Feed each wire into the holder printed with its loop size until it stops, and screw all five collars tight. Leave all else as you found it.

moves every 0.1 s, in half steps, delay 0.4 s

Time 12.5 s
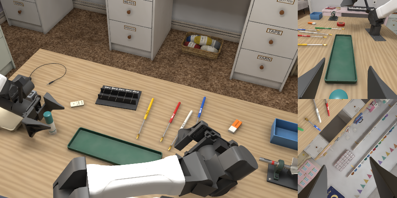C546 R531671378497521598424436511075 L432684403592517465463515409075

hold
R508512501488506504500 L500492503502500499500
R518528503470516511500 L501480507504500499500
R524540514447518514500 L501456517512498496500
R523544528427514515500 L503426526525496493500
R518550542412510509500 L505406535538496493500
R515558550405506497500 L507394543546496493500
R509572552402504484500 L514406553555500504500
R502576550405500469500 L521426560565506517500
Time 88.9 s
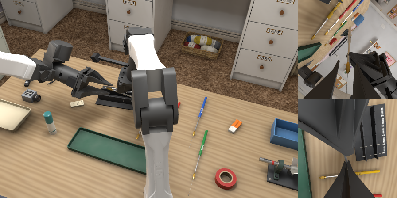C546 R479684432486598511518492598002 L472678431593523472533416542027

R558520489504484499500 L407506509444484530500
R570520484509470495500 L425518528414468544500
R578522475512450490500 L456530538386454554500
R583522466515430483500 L482542541367444562500
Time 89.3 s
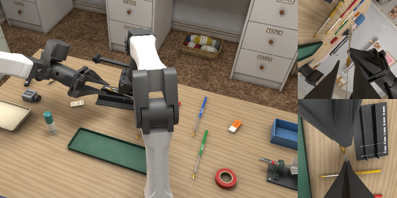C546 R482686432486599510517493598002 L466677432593524473534417544027

R590522455517412476500 L494554533354434567500
R596524447517398470500 L501556527349426571500
R604528441515388467500 L505550519348420572500
R613530439512380464500 L510546512348414572500
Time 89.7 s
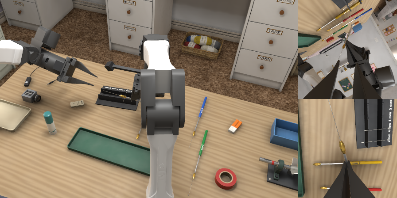C546 R494689428487599509504491600003 L459676440593530477537445575027

R621530443510376461500 L512544506349408571500
R627530451508376460500 L516540500351402570500
R619538462509394464500 L519540498357398568500
R602552474509418470500 L526538500362396565488
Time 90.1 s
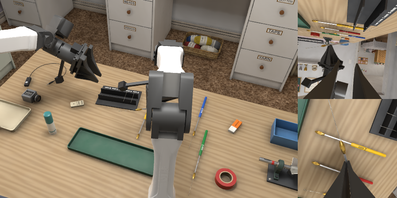C546 R507693419495599511461488591003 L462681447589543482515509598027

R573566482506444479500 L536544507376398560500
R542576492504464486500 L550550514391404550500
R522568498502480493500 L553560508416424540500
R510558502502488496500 L550566498442448530500
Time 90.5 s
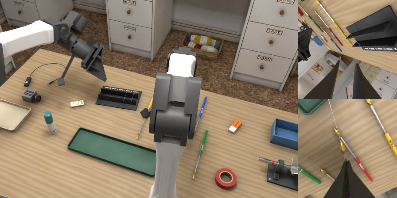C546 R523699411504599512422496563003 L467685450582556487469562572018

R507540505 L539560491
R505524506503496497500 L526548487
L515528493489490509500
hold
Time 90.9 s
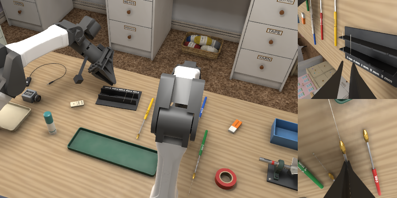C546 R528710408506599511414500552003 L476693453575566490438574525015

hold
hold
R501504502499498498517
hold
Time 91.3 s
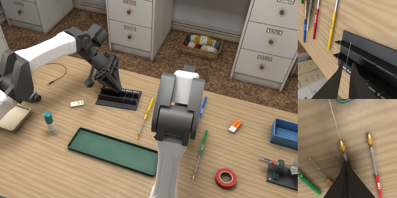C546 R528712408507599512414500551003 L479698451572568488433573514015

hold
hold
L499506498
hold
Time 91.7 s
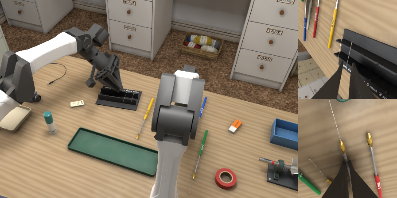C546 R528712408507599512414500551020 L479698451572569489433573514015

hold
R498490488493498501500
R494474479490498500500
R485450491494496499500
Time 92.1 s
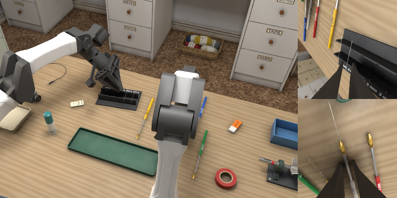C546 R528712408507599512414500551020 L479698451572569489433573514015

R474434509502494499500
R452444521506488498500
R438472522506484498500
R445498509502486499500
R467512504499494498500
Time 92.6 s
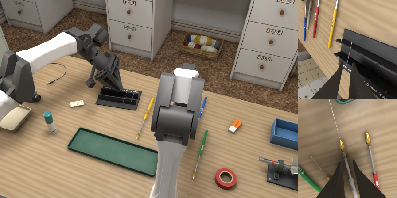C546 R526707409507599512413500549020 L479698451572569489433573514015

R487512500
R498510501499502498500
R503506503
hold
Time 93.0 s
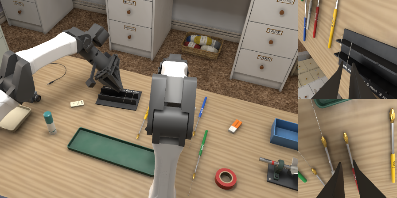C546 R518704411506599514409500542020 L479698451572569489433573514015

hold
hold
R504510512504502499500 L511508501500496500500
R507520518506502498500 L523514502502496499500
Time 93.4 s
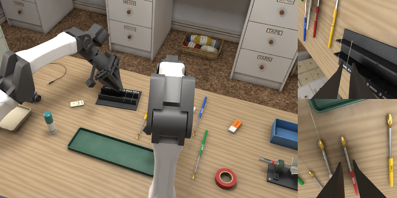C546 R518705411506599513409500542020 L479698451572569489433573514015

R508534516 L532522498
R509540511503500497500 L536528497
R508538509 L529528494
R505532509502500499500 L519526495500496500500
R505522509 L512520496
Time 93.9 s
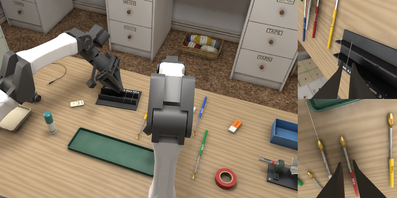C546 R518707412506599514409500542020 L481699450572568489433573514015

R503516507502500499500 L509508498
hold
hold
L503508503503498503500
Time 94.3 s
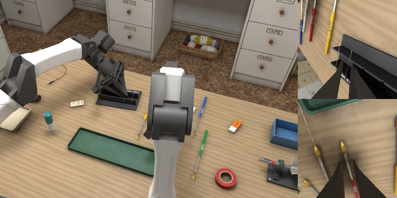C546 R518712412506599514409500542020 L484703448572568488433573513015

hold
hold
R503506503502500499480 L498508501500498503484
L497508500498500504500
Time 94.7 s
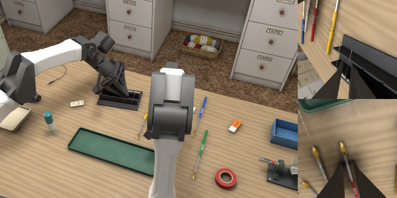C546 R518713412507599514409500542020 L485703448573567489434574513015

hold
hold
hold
hold
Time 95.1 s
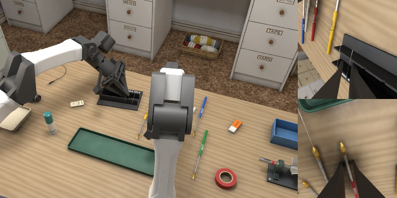C546 R518713413507599514409500542003 L485703448573567490434574514015

hold
hold
hold
hold
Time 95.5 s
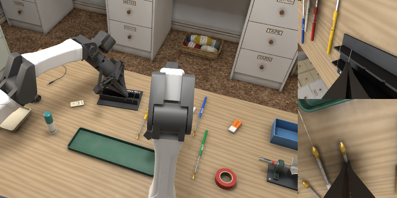C546 R519713413507599514409500542003 L485703448573568490434574513000

R502498506 L503494507504496499500
R502488506504502499500 L508480516510492497500
R494470505504508502500 L509458524516482495500
R485454504503516503500 L510436531524472491500
R474438506498526507500 L504422533528462487500
R463432505493536511500 L495420535531452485500
R451424504487546513500 L476428537533434483500
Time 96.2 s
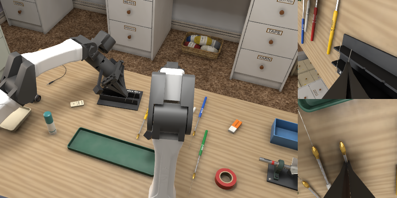C546 R519712413507599515409500542003 L485703449573568491433573513000

R440418502484556515500 L456432538536414484500
R425418509484572521500 L433440531543388486500
R411424518485590525500 L415442525548368486500
R400434530487604531500 L404434521555354481500
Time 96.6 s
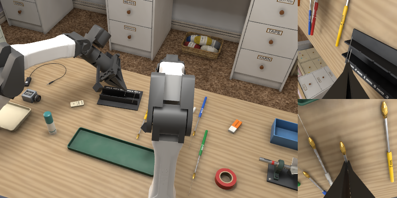C546 R516703416506598517413497550003 L483694449574567507433573509000

R396446541489616534500 L397418522559348475500
R397462545489624537500 L392392516568348463500
R403474545486624537500 L389376500572356452500
R409486540484618534500 L405378479568380450500
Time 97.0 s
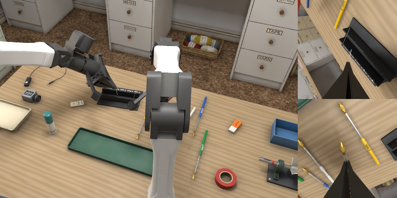C546 R506691422502599515432491572003 L472690444562564546432573491000

R417492534484604528500 L426398460559406452500
R426492524486578521500 L459428466543436465500
R440492515 L488458479
R458492508494530508500 L502476496
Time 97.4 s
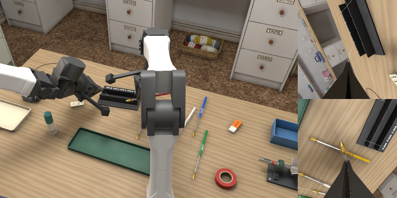C546 R492685428493599513477486596003 L461681439526542587450583475000

R473496504 L507486502
L505488503
hold
hold
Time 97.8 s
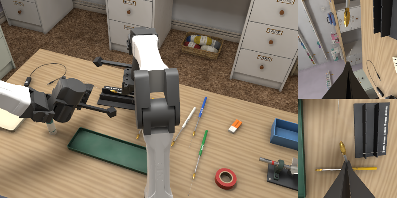C546 R481684431488599511512490599003 L456673433503521598469593481000

hold
hold
L512498498502502496500
L519502495499504496500
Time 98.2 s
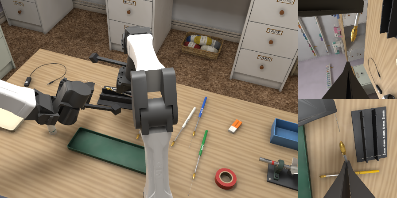C546 R479683432487599511516491598003 L457672433500519598472594482000

L525504493499506496500
L523502494
L519504495
L513502497497504497500
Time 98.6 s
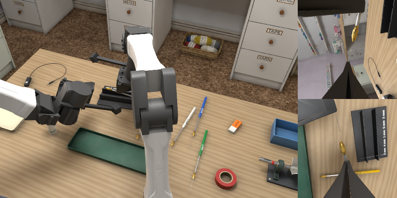C546 R479683432487599511517492598003 L458673433500519598472594482000

hold
hold
hold
hold
